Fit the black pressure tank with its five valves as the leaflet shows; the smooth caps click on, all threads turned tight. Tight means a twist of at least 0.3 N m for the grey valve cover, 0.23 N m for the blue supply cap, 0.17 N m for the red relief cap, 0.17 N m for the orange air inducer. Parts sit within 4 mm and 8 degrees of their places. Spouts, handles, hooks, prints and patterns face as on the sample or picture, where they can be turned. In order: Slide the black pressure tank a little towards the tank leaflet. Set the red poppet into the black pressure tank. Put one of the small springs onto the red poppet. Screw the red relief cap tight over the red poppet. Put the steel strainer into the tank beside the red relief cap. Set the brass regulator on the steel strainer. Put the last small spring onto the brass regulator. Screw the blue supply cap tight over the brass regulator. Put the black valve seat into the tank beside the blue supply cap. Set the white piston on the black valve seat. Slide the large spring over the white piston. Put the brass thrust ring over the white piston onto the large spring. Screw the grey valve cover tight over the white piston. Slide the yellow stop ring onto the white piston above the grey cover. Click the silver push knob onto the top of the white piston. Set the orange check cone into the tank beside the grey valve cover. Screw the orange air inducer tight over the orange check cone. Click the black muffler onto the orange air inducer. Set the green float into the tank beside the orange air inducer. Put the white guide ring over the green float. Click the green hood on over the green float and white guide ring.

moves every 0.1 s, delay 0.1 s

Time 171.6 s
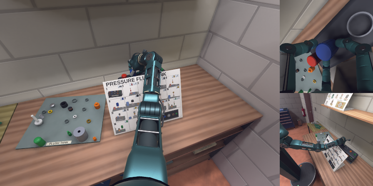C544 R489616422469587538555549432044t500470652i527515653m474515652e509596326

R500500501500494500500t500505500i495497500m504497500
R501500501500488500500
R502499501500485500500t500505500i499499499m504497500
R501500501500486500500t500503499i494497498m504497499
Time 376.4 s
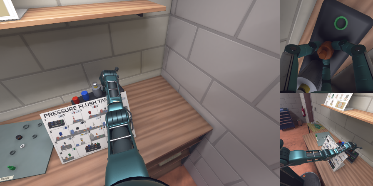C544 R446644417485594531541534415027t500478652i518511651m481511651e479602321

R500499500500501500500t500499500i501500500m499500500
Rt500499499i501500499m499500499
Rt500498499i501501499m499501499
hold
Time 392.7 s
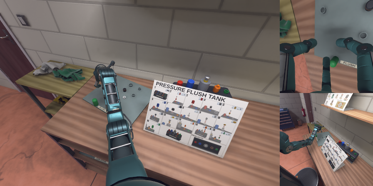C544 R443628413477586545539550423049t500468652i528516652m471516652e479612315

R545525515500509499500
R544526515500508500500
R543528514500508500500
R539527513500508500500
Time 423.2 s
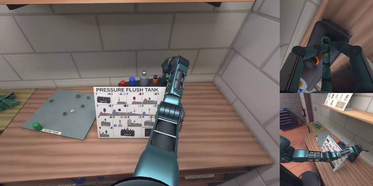C544 R543623420495593537511537408011t500490650i514508652m486508652e526594322

R499500500
hold
hold
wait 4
R498503508
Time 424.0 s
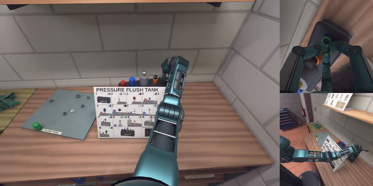C544 R542623420495593537512537408011t500490650i514508652m486508652e526595322

R497506515
R497507515
R498509509
R499510504
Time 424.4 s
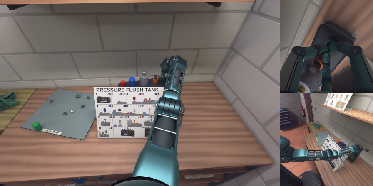C544 R542626424495593537512537408011t500490650i514508652m486508652e525588325

R500511501
R500507500
hold
hold
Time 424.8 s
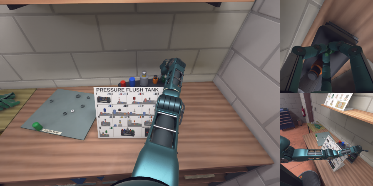C544 R541629426495593537511538408011t500490650i514508652m486508652e525587325

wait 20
Ri494497497m505497497
Rt500494501i499499499m501500499
R500502500500501500500t500487502i505503500m495503500
Rt500485502i508505501m492505501
Ri509505501m491505501
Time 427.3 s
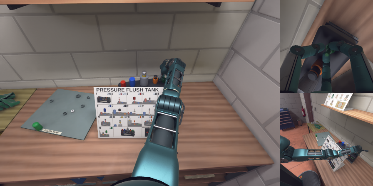C544 R542629426495593537511538408017t500484651i515508652m485509652e525587325

R500501500500501500500i509505501
R500500500i504503501m498501500
R499497500i501500500
R500487500i499499500
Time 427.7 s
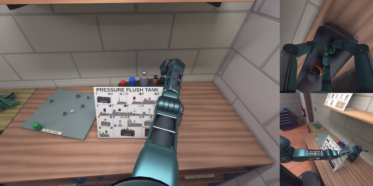C544 R541630425496593537510538408036t500474653i524514653m477513653e525588325

R499476500
R492466498500498500500
R483463495500494500500
R472463491500490500500
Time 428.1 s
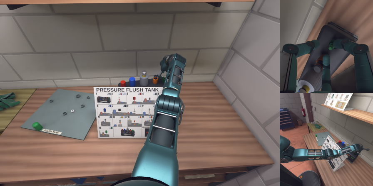C544 R540621425496593538511538408036t500474653i523513653m477513653e524587326

R463465489500487500500
R456470487500486500500
R453475486500486500500
R450482486499487500500
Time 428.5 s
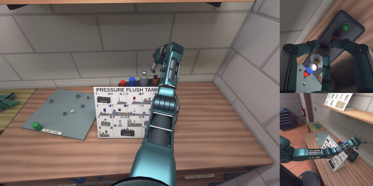C544 R526606421490592537526538412035t500474653i523513653m477513653e520588326

R449488486499488501500
R447495485500489501500
R447501485500490501500
R447505485500491500500
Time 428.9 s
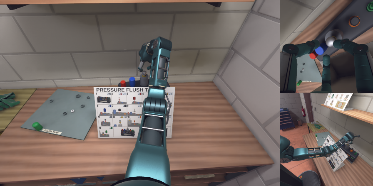C544 R501601414483592534543539418035t500474653i523513653m477513653e509594327

R448509486500492500500
R448513487500493501500
R448515488500494501500
R449516489500496500500
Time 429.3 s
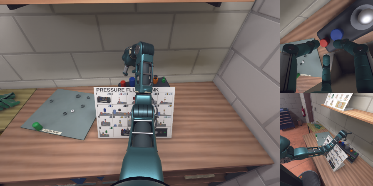C544 R482604409479592533551539423035t500474653i523513653m477513653e501599325

R448517490500497500500
R447516493
R447513495500501501500
R446511496501503501500
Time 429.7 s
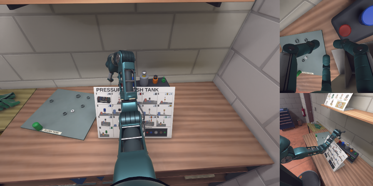C544 R459611405477592532554539426035t500474653i523513653m477513653e489605322

R446510495
R447511491
R449513486500499500500
R451517482500496500500
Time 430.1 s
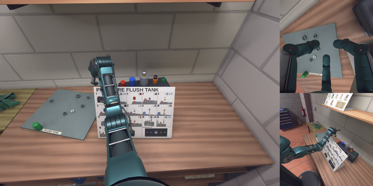C544 R437616403478592533552540424035t500474653i523513653m477513653e476606318

R453519479501494501500
R455523478501494501500
R456525478500494500500
R458529478500493500500
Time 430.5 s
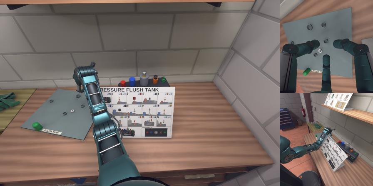C544 R416624395475591532557541428035t500474653i523513653m477513653e467610312

R461531479500493501500
R465536480500494501500
R469540482500494500500
R475544485500495500500
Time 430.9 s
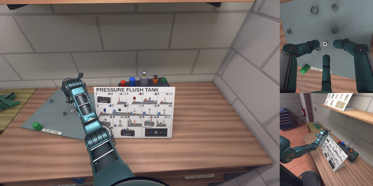C544 R400637386472591529563540434035t500474653i523513653m477513653e461614306

R481545489501496500500
R489539494
R495530497500499501500
R499515499
